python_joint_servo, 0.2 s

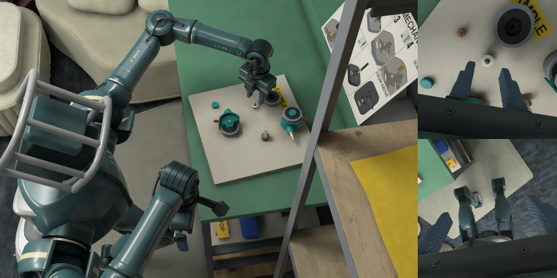R joints 144 31 -103 101 -42 97 -112, 338 -100 290, 0 0 -100, 0 -100 0, 110. L joints 121 65 -122 86 -77 88 -108, 472 436 76, -1 0 -100, 83 -56 -1, 36. Torso joints 249. Base. Camera 470 -532 1337, -9 53 -84, 99 11 -3
right.servo_j([2.519, 0.533, -1.806, 1.769, -0.731, 1.691, -1.952])
right.gripper.move(0.110)
left.servo_j([2.114, 1.134, -2.126, 1.493, -1.347, 1.543, -1.877])
left.gripper.move(0.036)
torso.move(0.249)
base.move(0.000, 0.000, 0.000)

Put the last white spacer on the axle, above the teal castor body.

right.servo_j([2.519, 0.533, -1.806, 1.768, -0.731, 1.692, -1.952])
left.servo_j([2.092, 1.139, -2.129, 1.500, -1.356, 1.518, -1.874])
